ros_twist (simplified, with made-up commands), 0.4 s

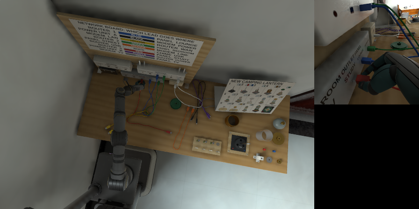R 717 5 79, 76 1 -64, -7 -99 -10, 3, tips 9 27 104, 14 49 105, 5 37 53. Base. Camera 323 -166 1356, 19 2 -98, 18 -98 1

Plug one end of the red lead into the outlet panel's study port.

twist: {linear: {x: 0.004, y: 0.001, z: -0.002}, angular: {x: 0.00, y: 0.00, z: 0.00}}
gripper: {position: 0.000}
thumb: {thumb_x: 0.000, thumb_y: 0.000, thumb_z: 0.000}
index: {index_x: 0.000, index_y: 0.000, index_z: 0.000}
middle: {middle_x: 0.000, middle_y: 0.000, middle_z: 0.000}
cmd_vel: {linear: {x: 0.000, y: 0.000}, angular: {z: 0.000}}
